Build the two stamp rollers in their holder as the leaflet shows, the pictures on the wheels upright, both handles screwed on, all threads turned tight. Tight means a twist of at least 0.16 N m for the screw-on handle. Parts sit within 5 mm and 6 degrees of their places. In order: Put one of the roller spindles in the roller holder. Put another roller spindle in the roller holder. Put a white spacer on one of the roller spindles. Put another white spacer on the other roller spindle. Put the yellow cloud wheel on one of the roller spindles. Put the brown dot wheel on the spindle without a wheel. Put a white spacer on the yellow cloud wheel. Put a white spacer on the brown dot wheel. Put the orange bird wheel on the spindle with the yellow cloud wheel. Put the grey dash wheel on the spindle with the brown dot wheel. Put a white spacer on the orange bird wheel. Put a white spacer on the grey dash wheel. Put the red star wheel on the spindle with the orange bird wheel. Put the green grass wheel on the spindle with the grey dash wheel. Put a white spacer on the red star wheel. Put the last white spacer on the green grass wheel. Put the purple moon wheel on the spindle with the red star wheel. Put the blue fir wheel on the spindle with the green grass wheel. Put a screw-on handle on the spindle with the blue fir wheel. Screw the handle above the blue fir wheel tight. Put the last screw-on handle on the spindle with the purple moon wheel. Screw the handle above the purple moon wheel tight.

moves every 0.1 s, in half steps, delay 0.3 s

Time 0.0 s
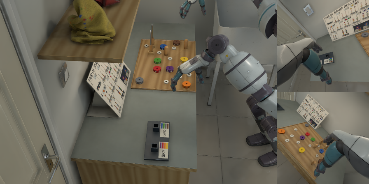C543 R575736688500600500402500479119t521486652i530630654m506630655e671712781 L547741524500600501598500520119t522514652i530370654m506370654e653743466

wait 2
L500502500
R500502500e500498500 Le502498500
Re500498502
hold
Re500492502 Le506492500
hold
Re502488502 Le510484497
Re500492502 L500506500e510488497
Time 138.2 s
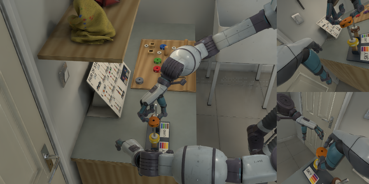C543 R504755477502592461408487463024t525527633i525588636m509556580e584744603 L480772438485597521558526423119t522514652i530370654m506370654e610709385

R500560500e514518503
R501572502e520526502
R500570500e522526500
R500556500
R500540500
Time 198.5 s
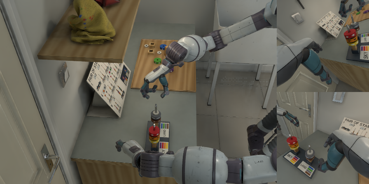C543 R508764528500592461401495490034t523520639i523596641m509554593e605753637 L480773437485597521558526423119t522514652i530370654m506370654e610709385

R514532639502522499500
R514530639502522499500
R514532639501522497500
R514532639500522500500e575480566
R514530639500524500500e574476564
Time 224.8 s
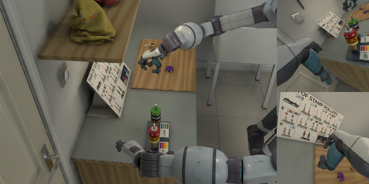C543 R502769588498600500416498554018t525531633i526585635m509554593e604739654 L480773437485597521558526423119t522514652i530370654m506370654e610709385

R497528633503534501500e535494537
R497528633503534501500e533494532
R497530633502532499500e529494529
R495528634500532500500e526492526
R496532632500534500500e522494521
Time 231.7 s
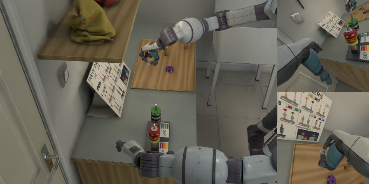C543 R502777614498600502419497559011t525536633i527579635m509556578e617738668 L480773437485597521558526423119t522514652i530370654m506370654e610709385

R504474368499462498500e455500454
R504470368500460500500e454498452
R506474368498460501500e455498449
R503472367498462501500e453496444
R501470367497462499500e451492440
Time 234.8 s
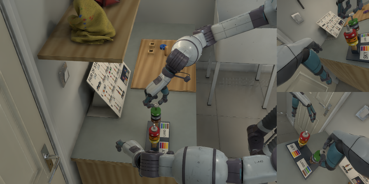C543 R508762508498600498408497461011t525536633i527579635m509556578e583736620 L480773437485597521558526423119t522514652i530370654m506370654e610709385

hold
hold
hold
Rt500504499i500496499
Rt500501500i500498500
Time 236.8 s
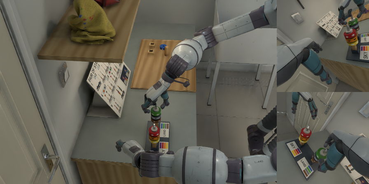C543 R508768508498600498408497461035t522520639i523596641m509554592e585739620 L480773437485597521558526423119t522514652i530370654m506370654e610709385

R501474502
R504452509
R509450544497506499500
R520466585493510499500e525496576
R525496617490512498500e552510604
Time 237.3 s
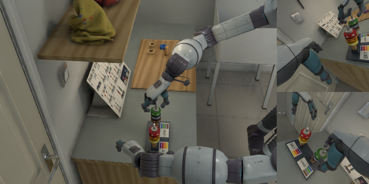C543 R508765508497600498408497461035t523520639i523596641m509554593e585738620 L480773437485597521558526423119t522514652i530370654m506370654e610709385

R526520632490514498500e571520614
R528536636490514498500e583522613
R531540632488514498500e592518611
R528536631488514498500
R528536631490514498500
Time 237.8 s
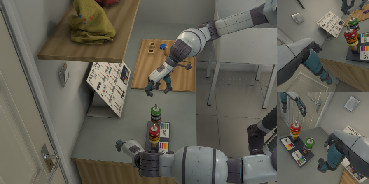C543 R513762532498600491405495470035t523520639i523596641m509554593e593738639 L480772437485597521558526423119t522514652i530370654m506370654e610709385

R529538633490514498500
R529538633490516498500e601486592
R529536633488516498500e602476590
R528536631489514500500e604472583
R528538631488514498500e602468575
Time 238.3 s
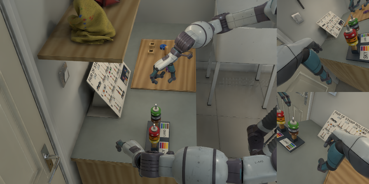C543 R520771566497598482402494483035t523520639i523596641m509554593e618741666 L480773437485597521558526423119t522514652i530370654m506370654e610709385

R526538632490514498500e597460568
R527538634490514498500e595452562
R528538631489514500500e591448558
R528536631489516500500
R530538630488516498500
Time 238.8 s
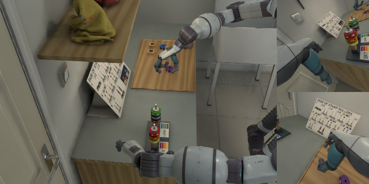C543 R527780599495596474400494496035t523520639i523596641m509554593e644733686 L480772437485597521558526423119t522514652i530370654m506370654e610709385

R528534625488514498500
R526532615491512499500
R519526587494510500500
R511516558496506500500
R504508526
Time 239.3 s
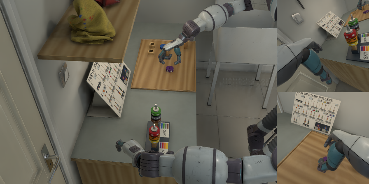C543 R534789631492593465401495509035t523520639i523596641m509554593e665720699 L480773437485597521558526423119t522514652i530370654m506370654e610709385

R501502508
hold
hold
hold
hold
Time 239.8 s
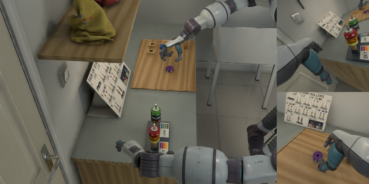C543 R536792642491592463401495513035t523520639i523596641m509554593e670714702 L480773437485597521558526423119t522514652i530370654m506370654e610709385

hold
R496518486
R494536474
R494550470
R493550479
R496544486e490526487
R500534494e494516492
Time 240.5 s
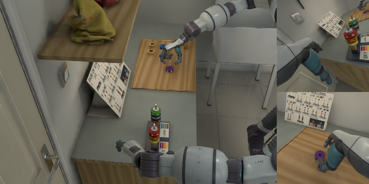C543 R536797638491592463401495513035t523520639i523596641m509554593e669717700 L480773437485597521558526423119t522514652i530370654m506370654e610709385

R500516500e498508496
Re499504498
hold
Rt499500500
R500502500t500502497i500498497
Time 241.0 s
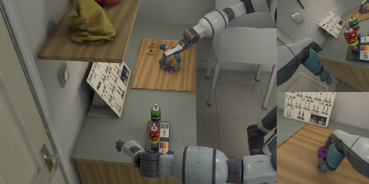C543 R535805636491592463401495513034t524520639i523596641m509554593e667723697 L480773437485597521558526423119t522514652i530370654m506370654e610709385

Rt500505494i501495494
hold
Rt500504497i501496497
Rt500499502i500500501
Rt500501503i500497500m500500498
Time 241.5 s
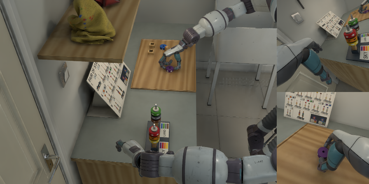C543 R535805636491592463401495513029t524524635i524592637m509554593e667723697 L480773437485597521558526423119t522514652i530370654m506370654e610709385

Rt501505502i501494499m500499496
Rt501508500i501492498
R500502500t501508497i502492497m500500496
Rt500509495i501492497m500500496
Rm500500496
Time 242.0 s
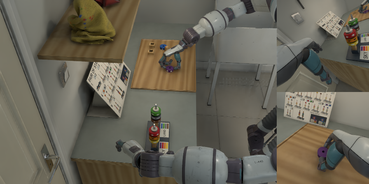C543 R535805636491592463401495513027t524525636i525590636m509554590e667723697 L480773437485597521558526423119t522514652i530370654m506370654e610709385

Rm500500496
Rt501508497m500500496
hold
R500496500m500500496
R500484500
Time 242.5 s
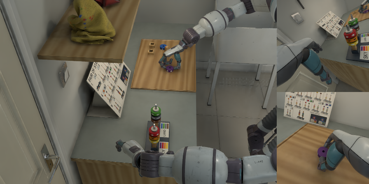C543 R535805636491592463401495513026t524526634i525590635m509554584e667724697 L480773437485597521558526423119t522514652i530370654m506370654e610709385

R499468498
R497446488m500502498
R492430471500498500500
R485426433500494500500
R477434397502490499500
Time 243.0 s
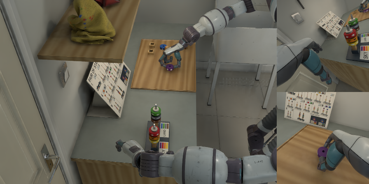C543 R535801636490592463401495513026t524526634i525590635m509554580e668722698 L480773437485597521558526423119t522514652i530370654m506370654e610709385

R472442375502488499500e436540470
R469442372500486500500e427540465
R471442371500486500500e420540459
R474444370499486498500e417544452
R472444371500488500500e411540446
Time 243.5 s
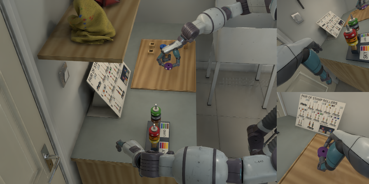C543 R530784614493593463400495507027t524526634i525590635m509556578e660725695 L480773437485597521558526423119t522514652i530370654m506370654e610709385

R471444371498488501500e408534441
R471446371500486500500e404530436
R471444371500486500500e402524430
R472448371500488500500e401520424
R472450369500488500500e404514419
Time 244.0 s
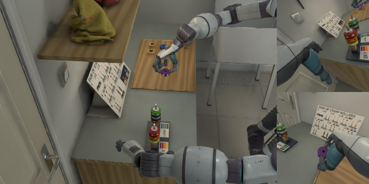C543 R523770581497593462400495495027t524526634i525590635m509556578e638735683 L480773437485597521558526423119t522514652i530370654m506370654e610709385

R471456367500488500500e403510412
R470462365500486500500e407506406
R472468364498486501500e412504402
R469472363499488503500e419500397
R469482363501488502500e423498393
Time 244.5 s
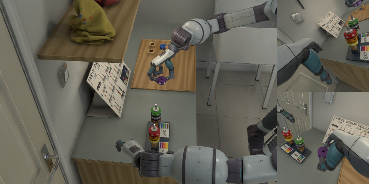C543 R516758548502593462401496484027t524526634i525590635m509556578e613740663 L480773437485597521558526423119t522514652i530370654m506370654e610709385

R470488361501488502500e430496388
R470496361498488501500e436494388
R470502361498488501500e444492387
R469506368499488503500e452490390
R474506379499490503500
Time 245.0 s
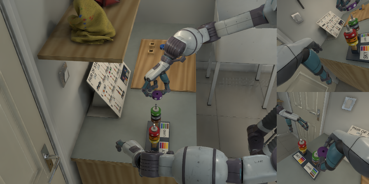C543 R509753513507593463404496472027t524526634i525590635m509556578e592739636 L480773437485597521558526423119t522514652i530370654m506370654e610709385

R480506409499494503500
R486506441499496503500
R492502475
R498500494
hold
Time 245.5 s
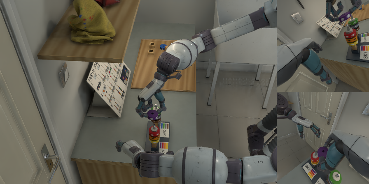C543 R503754483510593464407496464027t524526634i525590635m509556578e580736609 L480773437485597521558526423119t522514652i530370654m506370654e610709385

hold
hold
hold
hold
hold
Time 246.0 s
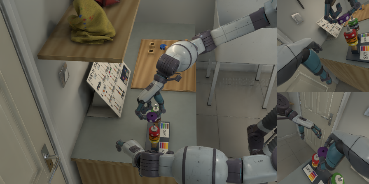C543 R502754481509593463407495463027t524526634i525590635m509556578e580736606 L480773437485597521558526423119t522514652i530370654m506370654e610709385

R505506487
R511510474
R515516468
R512516476
R507516486
R502516495
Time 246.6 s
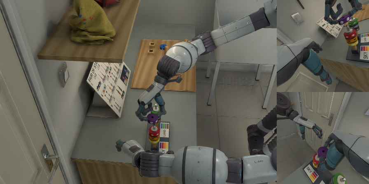C543 R503755479510592463407495463027t524526634i525590635m509556578e580737604 L480773437485597521558526423119t522514652i530370654m506370654e610709385

R498524501
R499534503
R501534502e506508504
R500526500
R500514500
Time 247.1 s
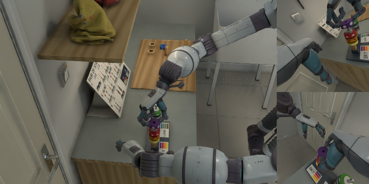C543 R505759475509593463407495463027t524526634i525590635m509556578e581739602 L480773437485597521558526423119t522514652i530370654m506370654e610709385

hold
hold
hold
hold
Rt500506498i501495499
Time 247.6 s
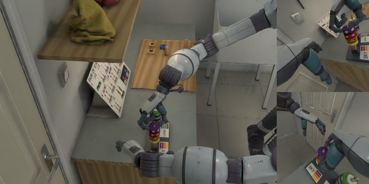C543 R505765475509593463407495463027t524526634i525590635m509556578e583741602 L480773437485597521558526423119t522514652i530370654m506370654e610709385

Rt500502499i500498499
R500498500t500499500i500501500
hold
Rt500498500
Ri500501500
Rt499497502i499503502
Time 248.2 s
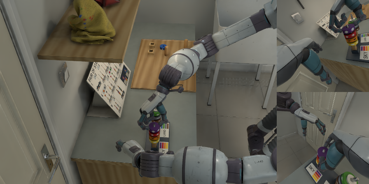C543 R505765475509593463407495463028t524525634i525591635m509556578e583741602 L480773437485597521558526423119t522514652i530370654m506370654e610709385

Rt500495505i499504505m500499504
Rt497496506i499504506m500498509
Rt497499503i499502503m500498509
Rt498501501m500499509
Rm500500506
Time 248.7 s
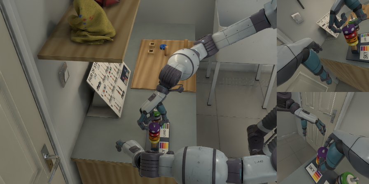C543 R505765475509593463407495463033t524521636i524594638m509556579e582741602 L480773437485597521558526423119t522514652i530370654m506370654e610709385

R500496500t501500500
R499474507t502500500m500501502
R498452520
R499444561500506500500t501500500
R505456600500512500500
